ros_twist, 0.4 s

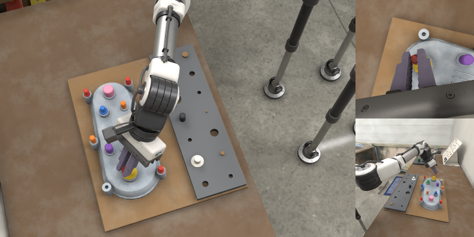R 886 280 119, 49 22 -84, 39 -92 -1, 10. Base. Camera 885 650 1134, -14 -39 -91, -93 36 -1

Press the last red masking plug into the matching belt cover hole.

twist: {linear: {x: 0.058, y: -0.019, z: -0.048}, angular: {x: 0.01, y: -0.01, z: -0.03}}
gripper: {position: 0.000}
cmd_vel: {linear: {x: 0.000, y: 0.000}, angular: {z: 0.000}}
